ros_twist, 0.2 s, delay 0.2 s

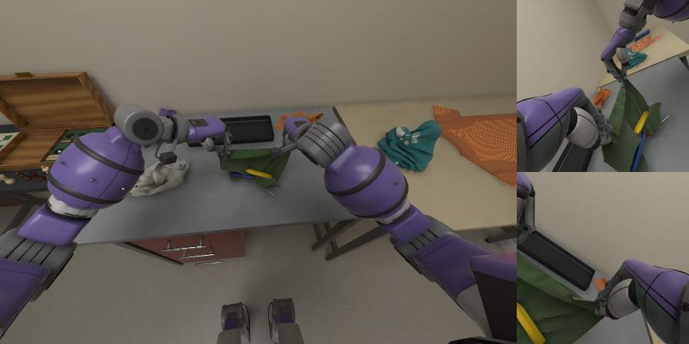R 501 -124 962, 26 0 -97, 97 0 26, 0, tips 14 39 125, 22 49 125, 4 50 125, -13 47 122. L 496 63 962, 14 -22 -96, -51 82 -26, 0, tips 15 -39 125, 25 -49 125, 8 -50 125, -10 -43 56. Base. Head -5 55. Camera 142 -6 1342, 57 -5 -82, -9 -100 0

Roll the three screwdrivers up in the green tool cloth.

right_twist: {linear: {x: 0.053, y: 0.001, z: -0.066}, angular: {x: 0.00, y: 0.06, z: 0.00}}
right_gripper: {position: 0.000}
right_thumb: {thumb_x: 0.000, thumb_y: 0.000, thumb_z: 0.000}
right_index: {index_x: 0.000, index_y: 0.000, index_z: 0.000}
right_middle: {middle_x: 0.000, middle_y: 0.000, middle_z: 0.000}
right_ring: {ring_x: 0.000, ring_y: 0.000, ring_z: 0.000}
left_twist: {linear: {x: 0.052, y: 0.001, z: -0.071}, angular: {x: 0.03, y: 0.04, z: -0.08}}
left_gripper: {position: 0.000}
left_thumb: {thumb_x: 0.000, thumb_y: 0.000, thumb_z: 0.000}
left_index: {index_x: 0.000, index_y: 0.000, index_z: 0.000}
left_middle: {middle_x: 0.000, middle_y: 0.000, middle_z: 0.000}
left_ring: {ring_x: 0.000, ring_y: 0.000, ring_z: 0.000}
cmd_vel: {linear: {x: 0.000, y: 0.000}, angular: {z: 0.00}}
head: {pan: 0.00, tilt: 0.00}
